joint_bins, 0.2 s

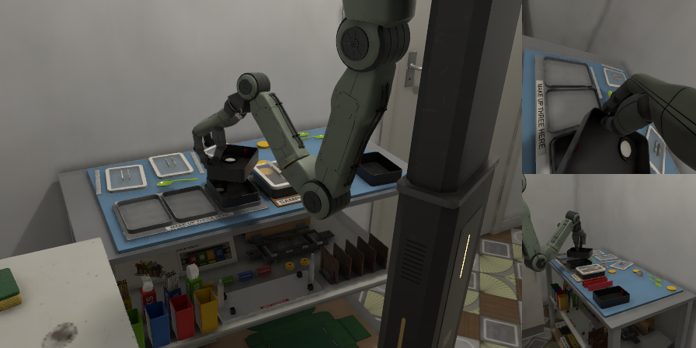R joints 8 8 128 17 -102 -20, 543 7 955, 0 0 -100, 94 34 0, 0, tips 19 46 148, 31 62 150, 8 64 149, -14 51 67. Torso joints 648. Base. Camera -414 986 1599, 55 -70 -45, -78 -62 1

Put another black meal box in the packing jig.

121 132 122 141 125 112 0 128 128 128 128 128 128 128 128 128 128 128 128 128 128 128 128
